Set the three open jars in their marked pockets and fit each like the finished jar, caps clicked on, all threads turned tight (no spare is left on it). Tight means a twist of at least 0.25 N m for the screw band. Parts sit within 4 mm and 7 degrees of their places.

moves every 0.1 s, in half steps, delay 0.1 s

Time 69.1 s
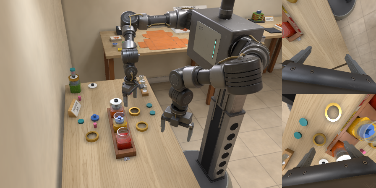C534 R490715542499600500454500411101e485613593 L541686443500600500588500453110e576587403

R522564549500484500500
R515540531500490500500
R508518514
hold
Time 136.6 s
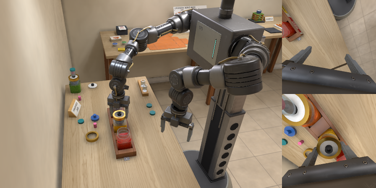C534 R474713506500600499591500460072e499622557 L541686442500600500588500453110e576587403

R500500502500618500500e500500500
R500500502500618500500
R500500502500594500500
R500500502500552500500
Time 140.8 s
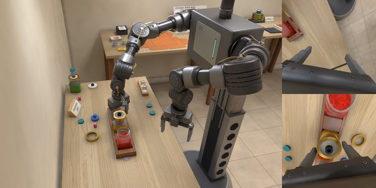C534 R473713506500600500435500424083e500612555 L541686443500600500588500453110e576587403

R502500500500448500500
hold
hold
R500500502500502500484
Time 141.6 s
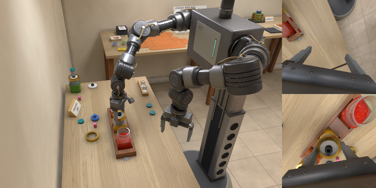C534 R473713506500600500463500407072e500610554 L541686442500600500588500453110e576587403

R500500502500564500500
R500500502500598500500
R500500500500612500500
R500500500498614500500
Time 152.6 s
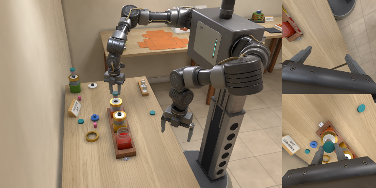C534 R466696538500600500597500474036e486601589 L541686442500600500588500453110e576587403

R500522502
R500512502
R500500502
R500488502
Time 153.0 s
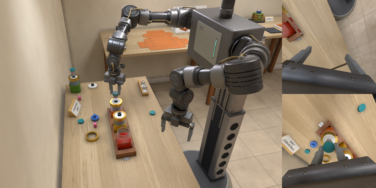C534 R466697538500600500597500474036e486601590 L541686443500600500588500453110e576587403

R500480502
R502480502
hold
hold
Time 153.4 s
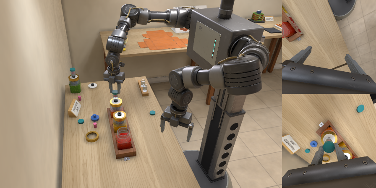C534 R466694538500600499597500475036e486599590 L541686443500600500588500453110e576587403

hold
hold
R502508502
R506514502
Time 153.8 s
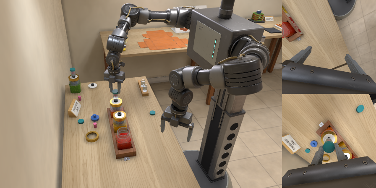C534 R466694538500600499597500475036e486599590 L541686442500600500588500453110e576587403

R506516502
R504512502
hold
hold
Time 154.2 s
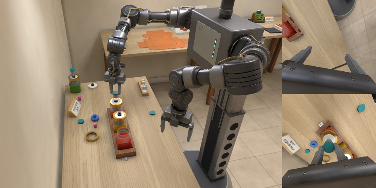C534 R467696538500600499597500475036e486601590 L541686442500600500588500453110e576587403

R504500502
hold
hold
R504500502502500498513
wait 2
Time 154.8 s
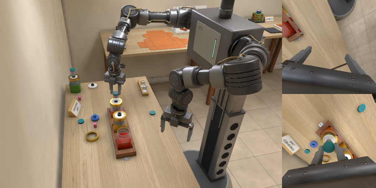C534 R467696538500600500597500475036e486601590 L541686443500600500588500453110e576587403

hold
R500500500
hold
R500484502
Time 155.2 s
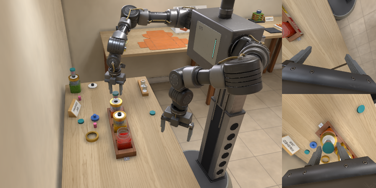C534 R467697538500600500597500474049e486601590 L541686443500600500588500453110e576587403

R502454504e502464512
R513444524498500502511e501450534
R530462557e496466570
R545492586500500500500e493490594
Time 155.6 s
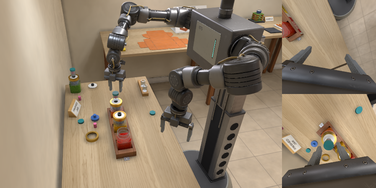C534 R468689541500600500597500475049e486594597 L541686442500600500588500453110e576587403

R547514598e495506598
R547530600e499514594
R549534598e505514592
R551532594
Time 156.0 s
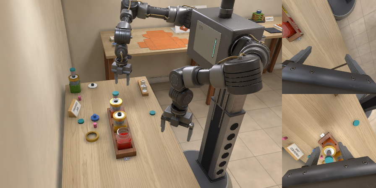C534 R477692559500600500597500475060e485596616 L541686443500600500588500453110e576587403

R551530594
R549530596
R551534600
R549534600
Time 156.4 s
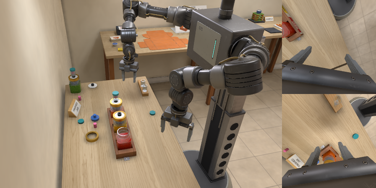C534 R487698578499600500597500475060e488600634 L541686442500600500588500453110e576587403

R549532596
R549532596e537520589
R551532596
R551532596e553532596
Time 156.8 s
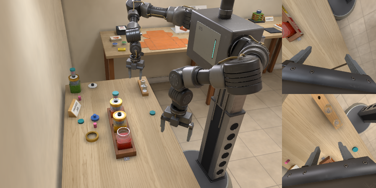C534 R497705597500600500597500475060e496605652 L541686443500600500588500453110e576587403

R551532596e565542602
R543530590
R536524573
R524516547
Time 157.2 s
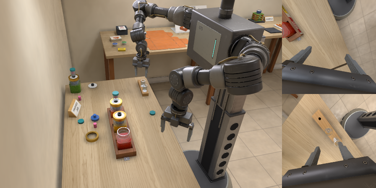C534 R506711615500600500597500475060e508611670 L541686443500600500588500453110e576587403

R511506520
hold
hold
hold
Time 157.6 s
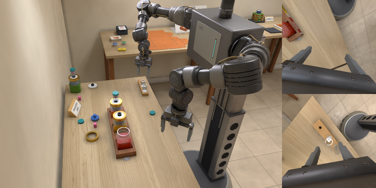C534 R508712619500600500597500475060e511612672 L541686442500600500588500453110e576587403

R498528500500496500500
R498556498500494500500
R500576498500494500500
R498576498e496552488
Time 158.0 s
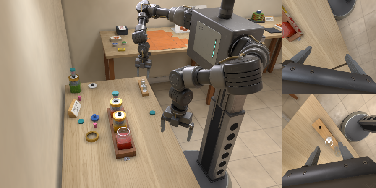C534 R508719619500600500597500477060e509617670 L541686443500600500588500453110e576587403

R500564500
R500544500500500500468
R502520500500504500500
R502508500500508500500
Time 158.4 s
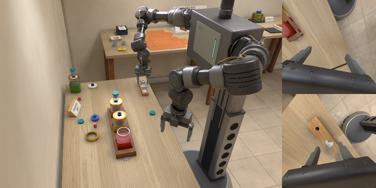C534 R508730619500600500598500478060e508624668 L541686443500600500588500453110e576587403

hold
hold
hold
hold
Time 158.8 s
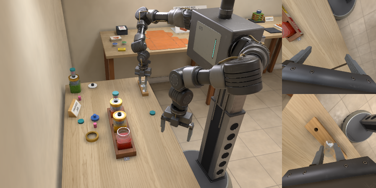C534 R508731619500600500597500475031e509624668 L541686443500600500588500453110e576587403

R500498500500500500495
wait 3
R500470500
R500436498
R498406492
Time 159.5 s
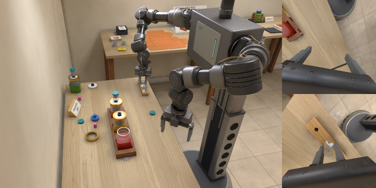C534 R508727619500600500597500475031e509621670 L541686443500600500588500453110e576587403

R497398480
R486410451
R477430423e440458432
R469452403500498500500
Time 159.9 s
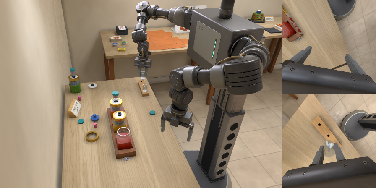C534 R506709613500600500597500474031e504612665 L541686443500600500588500453110e576587403

R466464395500496500500
R468472393
R468472393
R470472393500498500500
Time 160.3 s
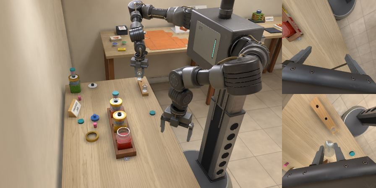C534 R500702593500600500597500476031e492608645 L541686442500600500588500453110e576587403

R468472395e464478395
R468474393498498500500e472470397
R468474393498498500500e480456391
R468472393e486458391
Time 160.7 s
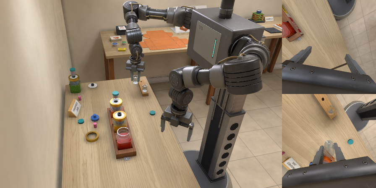C534 R493697571500600500597500477031e486602623 L541686443500600500588500453110e576587403

R468470395500498500500
R468472395500496500500
R468474395
R468476395
